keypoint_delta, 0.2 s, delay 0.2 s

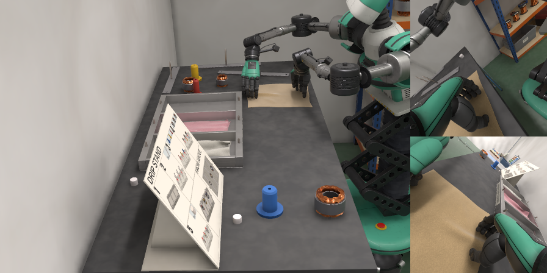R 156 830 1966, -1 100 0, -14 0 -99, 42, tips 15 20 124, 21 77 125, 4 78 125, -13 77 122, -28 80 109. L 360 830 1939, -1 100 1, -14 1 -99, 50, tips 15 -15 124, 21 -80 125, 4 -81 125, -13 -81 122, -27 -83 109. Base. Camera 845, -3 46 89, 100 7 0

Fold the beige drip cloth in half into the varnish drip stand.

R499506500497501473505501527t501515498i500488499m500489499r500489500l500489500 L499505499505499526497500473t501479497i500511499m500506499r500506500l500505500 B500500500
